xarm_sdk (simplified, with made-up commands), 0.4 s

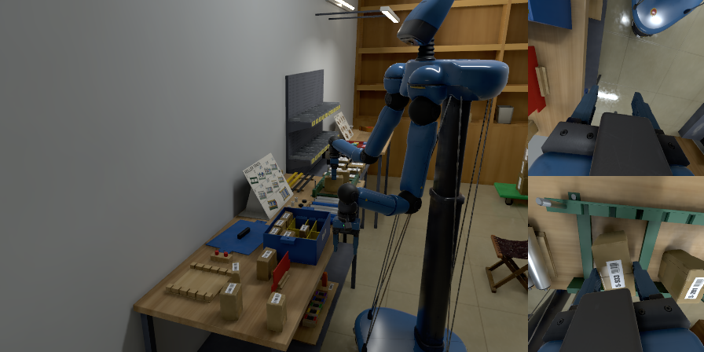R 333 -635 960, 0 0 -100, -3 -100 0, 59. L 374 394 994, 0 0 -100, -97 25 0, 62. Base. Camera 548 1733 1700, 9 -95 -30, -100 -9 -2
right.set_servo_cartesian([333.5, -634.6, 960.2, 180.0, 0.2, -1.7])
right.set_gripper_position(534)
left.set_servo_cartesian([374.4, 393.9, 993.9, -180.0, 0.1, -104.7])
left.set_gripper_position(560)
base.move(0.0, 0.0, 0.0)

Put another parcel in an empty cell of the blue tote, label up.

right.set_servo_cartesian([329.4, -626.8, 1050.3, 176.0, -2.5, -1.6])
right.set_gripper_position(507)
left.set_servo_cartesian([374.2, 394.6, 993.7, -180.0, 0.1, -104.7])
base.move(0.0, 0.1, 0.0)
